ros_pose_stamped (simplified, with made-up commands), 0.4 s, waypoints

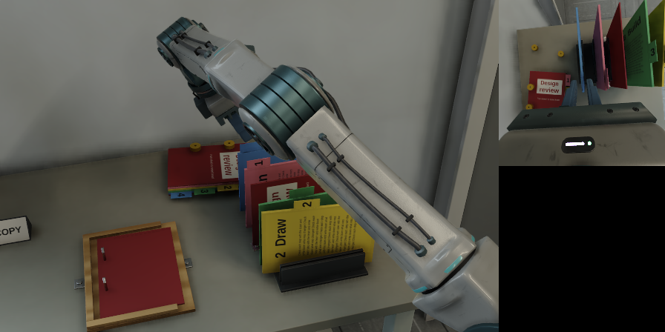R 419 -532 203, -44 -15 -88, -31 95 0, 18. Base. Camera 319 469 848, 7 -81 -59, -100 -7 -2
pose: {position: {x: 0.4189, y: -0.5324, z: 0.2033}, orientation: {x: 0.153, y: -0.958, z: 0.039, w: 0.238}}
gripper: {position: 0.0180}
base: {forward: 0.0000, left: 0.0000, turn_left: 0.000}

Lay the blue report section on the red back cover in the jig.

pose: {position: {x: 0.4147, y: -0.5326, z: 0.1468}, orientation: {x: 0.154, y: -0.958, z: 0.039, w: 0.238}}
